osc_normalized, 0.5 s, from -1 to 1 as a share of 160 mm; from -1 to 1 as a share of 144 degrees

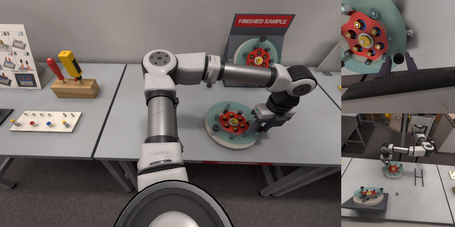R 586 -314 66, -1 0 -100, 14 -99 0, 36. Base. Head 3 50. Camera 247 3 549, 64 3 -77, 5 -100 0

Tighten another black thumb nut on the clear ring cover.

[0.000, 0.000, 0.000, 0.000, 0.000, 0.002, 1.00, 0.000, 0.000, 0.000, 0.000, 0.000]
